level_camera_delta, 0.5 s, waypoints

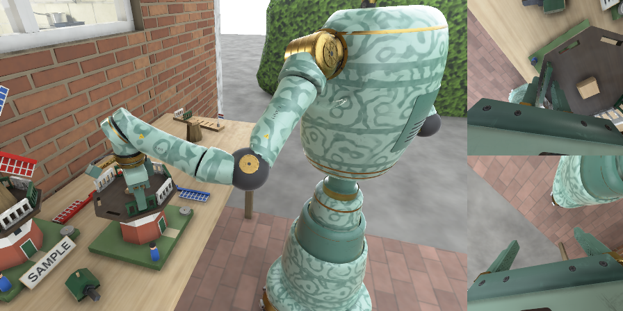R 544 595 1103, 0 100 -1, -74 0 -67, 110. L -246 456 531, 0 100 0, -49 0 87, 26. Base. Camera 1402, 0 51 86, 100 1 0

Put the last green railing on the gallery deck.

R500500500 L496468510502491499500 B500500500
